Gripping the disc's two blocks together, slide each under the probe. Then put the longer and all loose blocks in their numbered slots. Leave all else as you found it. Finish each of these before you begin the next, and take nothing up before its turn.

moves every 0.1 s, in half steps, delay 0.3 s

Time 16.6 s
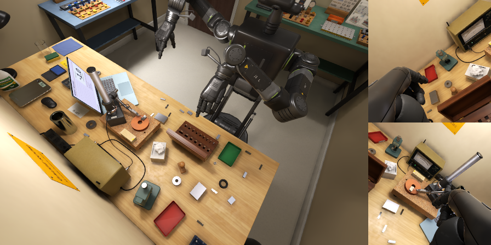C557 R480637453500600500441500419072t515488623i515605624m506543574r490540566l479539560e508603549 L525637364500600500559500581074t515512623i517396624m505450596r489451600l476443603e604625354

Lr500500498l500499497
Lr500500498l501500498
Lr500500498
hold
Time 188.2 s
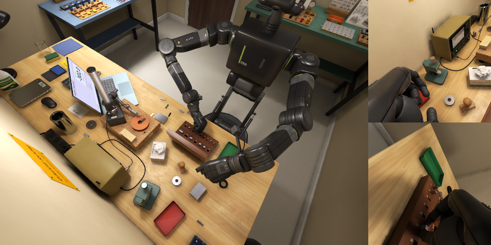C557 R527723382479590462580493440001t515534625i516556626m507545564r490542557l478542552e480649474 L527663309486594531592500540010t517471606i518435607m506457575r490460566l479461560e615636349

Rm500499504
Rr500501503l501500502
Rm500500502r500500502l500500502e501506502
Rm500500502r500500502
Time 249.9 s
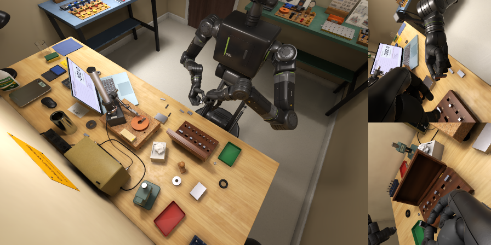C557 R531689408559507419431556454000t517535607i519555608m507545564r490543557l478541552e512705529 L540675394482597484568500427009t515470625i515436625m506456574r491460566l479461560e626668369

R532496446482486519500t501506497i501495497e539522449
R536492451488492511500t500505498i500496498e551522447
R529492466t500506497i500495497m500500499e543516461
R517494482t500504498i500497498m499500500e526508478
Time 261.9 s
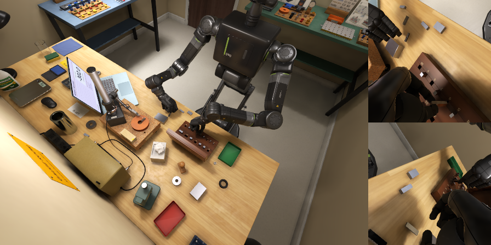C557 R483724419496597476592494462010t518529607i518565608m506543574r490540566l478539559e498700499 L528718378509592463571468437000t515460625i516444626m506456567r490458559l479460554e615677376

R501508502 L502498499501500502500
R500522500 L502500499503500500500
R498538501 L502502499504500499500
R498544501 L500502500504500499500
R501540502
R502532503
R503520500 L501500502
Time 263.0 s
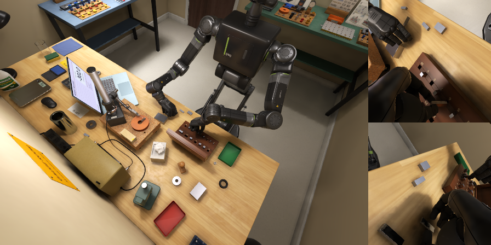C557 R482735419496597476592494462010t518529607i518565608m506543574r490540566l478539559e500701500 L528719378509593466571470436000t515460625i516444626m506456567r490458559l479460554e615677376

Ri501495500 L497502500501500502500
Rt500503500i500495500 L503500500502498509500
Rt500502500i500495500 L508498501500496517500
Rt500502500i500495500 L513498500500494527500
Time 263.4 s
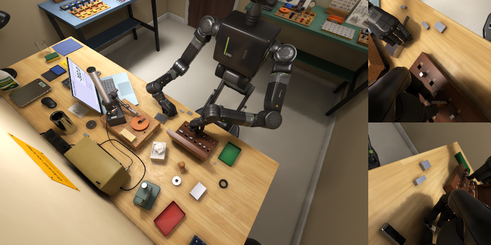C557 R482736419495597475592495462007t517531606i518562608m506543574r490540566l478539559e500701500 L527720378509593466571470436000t515460625i516444626m506456567r490458559l479460554e614677377

Rt501503501i501496501 L514498502499494533500
Rt501503501i501496501 L516500501497496537500
Rt501499500i500498500 L517500502497496537500
Rt501501499 L517502500498498534500
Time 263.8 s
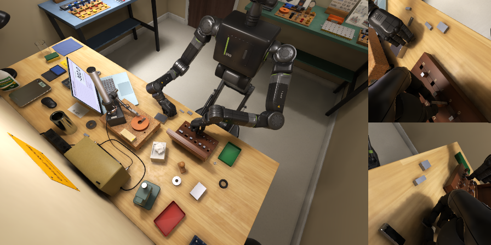C557 R482736419496597475592494462001t517534606i519557607m506543574r490540566l478539559e500701500 L528720378501594466575477438000t515460625i516444626m506456567r490458559l479460554e620679377

R500504503t500503498i500497498m500500498r500500498l500500498 L514502499500498530500
R500498503t501503498m500500497r500500497l501500497 L508500501499500518500
R500492503t501505498i501496498m500500497r500500497 L503498500499500508500
R498486501i501495498m500500497r500500497l501501497
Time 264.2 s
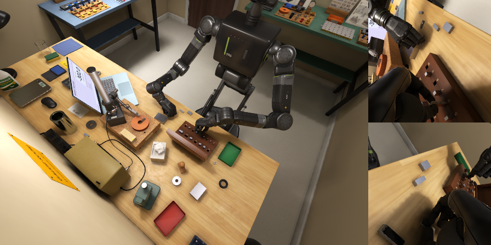C557 R483736419496597475592494462000t517534606i519555607m506543574r490540566l478539559e500701500 L530720378479591465580495440000t515460625i516444626m506456567r490458559l479460554e634684380

R500478500m500500497r500500497
R500462500t500503499i500497499m500500497r500500497l500500498
R501448502m500500497r500501498l500501498
R501446502 Lt500494498i501508497
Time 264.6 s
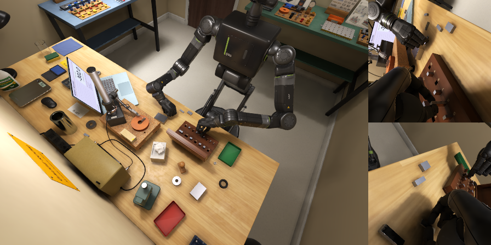C557 R482735419496597476592494462000t518535606i519555608m506544570r490540562l479539556e500701500 L531720378471589465580502440000t515460625i516444626m506456567r490458559l479460554e639685381

R501458502e496496491
R500476500
hold
hold
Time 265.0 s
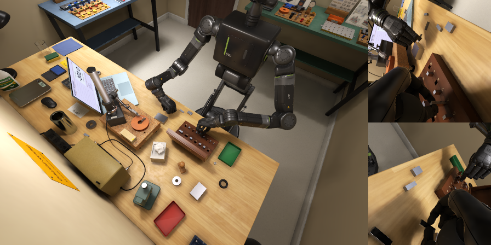C557 R482727419495597475592495462000t517535606i519555608m506544567r490541559l479541553e498700500 L531720378472589465580502440000t515461625i516444626m506456567r490458559l479460554e639685381

hold
R508490497495502496500 L502500503498500504500t502488497i502510497m500500499l500499499
R513480490488504491500 L504502502496500505500t502487496i502511496m500499498r500499498l500499498
R526464481481506484500 L505502504494500509500t502487496i502512496m500500497
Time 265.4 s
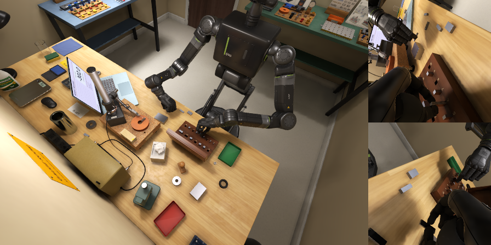C557 R482724419496597476592494462000t517535606i519555608m506544566r490541559l479541553e498700499 L531720378472589465580502440000t515461625i516445625m506456567r490458559l479460554e639685381

R534450475475510479500 L505502504494500509500m500500497r500499498l500499498
R541438475471510474500 L505506504496500508500m500500498
R543434478472512469500 L503508500496500505500
R544432482475512466500l500500501 L503510500
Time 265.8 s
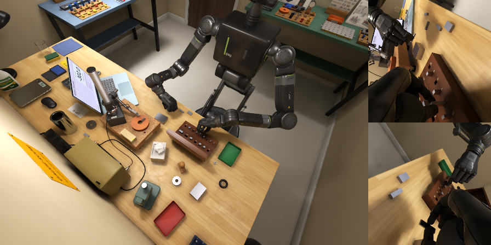C557 R485720417500595469591487460000t517535606i519554608m506544566r490541559l479541553e499701499 L531721378469587463580503440000t515461625i516445626m506455565r490458558l478459552e641686382

R543434488478512464500i501497498e526514505 L501510502t501491497i501509497
R541432492481510462500t500504498i501496497m500501499r499501499l500500499e522512506 L501506502t500497499i500503499
R539432496483510460500i501497498l500500499e517510512 L500502500t500501500i500499500
R537432500486510458500i500496498e515508514 L500500500t500501500i500499500
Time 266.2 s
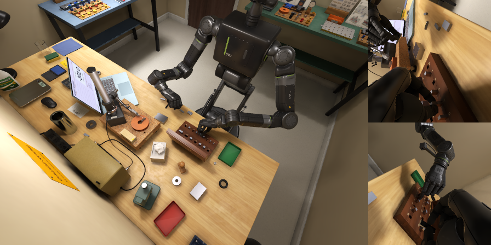C557 R494706411517585450581459458000t517535606i519554608m506544566r490541559l479541554e506704498 L532722378465585461580505440000t515461625i516445626m506455563r490457557l478458551e643687384

R532436503489508458500t500505498m500500499r500501499l500500499e518508514 L500500500t500502500i500498500
R529440506493508458500i501495497m500500498r500501498e513506518 Lt500502500i500498500
R526442505496508458500t501506497i501494497l500501499e515508516 L501498502t500505500i499495500m500500502r500501501l500501501
R522444506498508457500t501504498i501496498l500501499e513508520 L501496502i499497500m500500504r500502504l500500503
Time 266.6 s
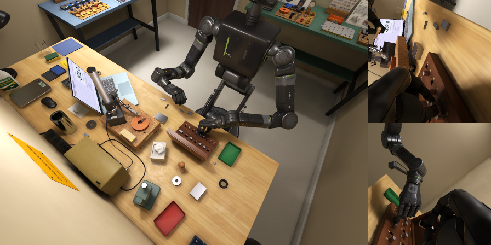C557 R503693410534572440564435458000t517535606i519554608m506545565r490542558l478541553e510706500 L532723378465585461580505440000t515463625i516443626m506455563r490457557l478458551e643687384

R518448507501508457500i501497498e509506523 Lt501502500m500501504l500501504
R513452508503510458500t500503498m500500501r500500501l501499501e512506523 L500496500t500501500m500503505r500503504l501502506
R512456509506510458500i500498499m500500502r500499502 L500494500t500501499m500502505r500501505l501502503
R508460507506508458500l501499502e521508515 L500484500l500500502
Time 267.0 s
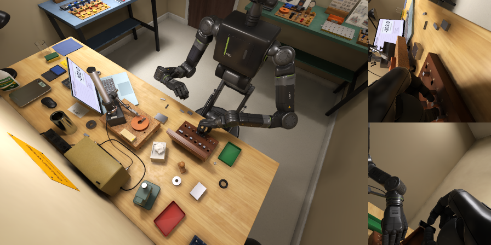C557 R508681411549559436541419457000t517535607i519554608m506545563r490543557l478542551e512708503 L532723378465585461580505440004t515466625i515439626m506455566r490459559l478458553e643687384

R506462505508508457500m500500502e507502527 L501468502t500502500i500499500m500500502r500499503l500500502
R502468506511508457500t501503499r500500501e504502529 L502448503502502496500t500502500m500500502
R500474507512508459500 L504432509507506492500m500499502r500500501
R498478507513508460500 L509410518510510487500
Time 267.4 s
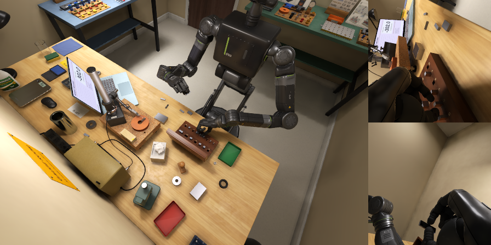C557 R510673412559547435517413453000t517535606i519554608m506544565r490542558l479541553e515709507 L532722378465585461580505440003t515467624i515439626m506458571r490460564l478460557e643687384

R496482505516510461500 L515392531514512482500m500499501
R495486504516510461500 L519384538517514480500m500499501
R495492504519510461500 L519382543519516478500
R494494505519508461500 L518386544517516480500
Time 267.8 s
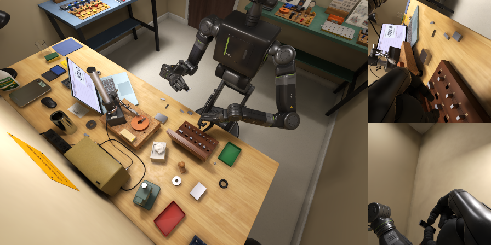C557 R510667413568533434487417445000t517535606i519555608m506544566r490542559l479541554e517709511 L533707381469589466577503437006t515469624i515438626m506457573r490460566l478460559e641682379

R494500505518508464500 L518394541516514481500
R495502504516506471500e468484551 L513424530512510486500
R498500501513504478500e406452587 L509454518508506491500
R497502502514504482500e366422602 L504474512505504494500
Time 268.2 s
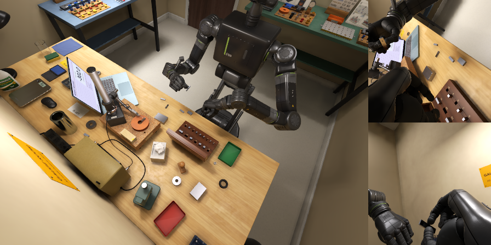C557 R509665414571523433463431437000t517535606i519555608m506544566r490542559l479541554e520710516 L537685389478595479571501429006t515468624i515438626m506456574r490460566l478460559e633672371

R495508504513506480500e377412586 L502480509
R495512506517506475500i501497498e388402568 L502486506
R496516505522508469500e399398552
R496520505528510467500e411402538
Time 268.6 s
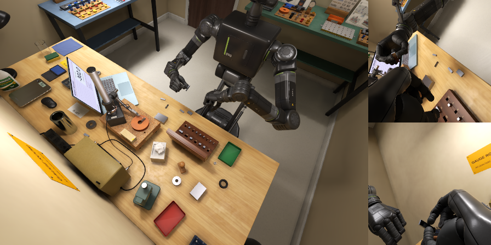C557 R509666414572518433451444433000t517535606i519555608m506544566r490542559l479541554e505702530 L539677393483597485568500427006t515468624i515438626m506456574r490460566l478460559e628666368

R496526505528510467500 L502500499
R497528510529508469500
R500530510529508469500
R501532512530508470500
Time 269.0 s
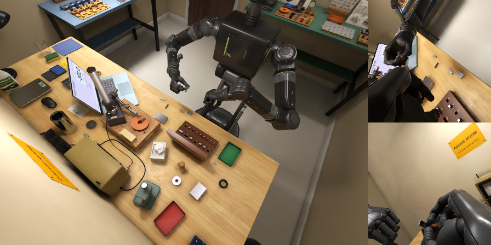C557 R508669415572513432438466429000t517535607i519554607m506544566r490542559l479541554e486683541 L539675394484597485568500426006t515468624i515438626m506456574r490460566l478460559e627665368

R504536515530508470500e475450506
R506538518531508472500e482458509
R510540517531508472500e485468504
R522540509533508473500e486482491
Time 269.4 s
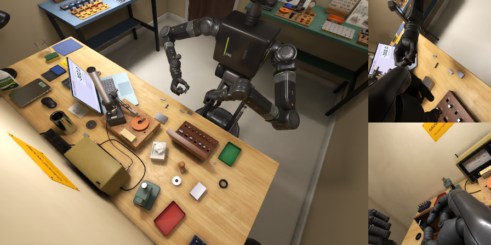C557 R507675417571511430431491428000t517535607i519554607m506544566r490542559l479541554e476669544 L539676394484597485568500426006t515468624i515438626m506456574r490460566l478460559e627665368

R537542493529508476500e493510473
R563532464520504483500e508560447
R584524438t500504498r500500499e523596421
R594516422t500503498
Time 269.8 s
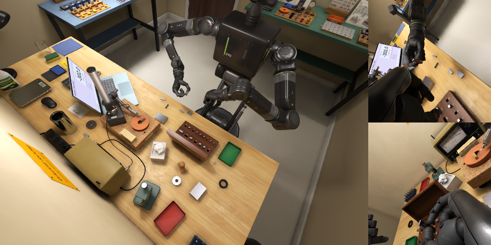C557 R509683420569512428428520434000t517535607i519554607m506544566r490542559l479541554e473663544 L539676394484597485568500426006t515468624i515438626m506456574r490460566l478460559e627666368

R592510419t500504498m500500499
R587506423i500496498l500501499
R578502430t500505497m500500498r500501498l500501498e544562405
R558498447t501506497i501495498m500500498
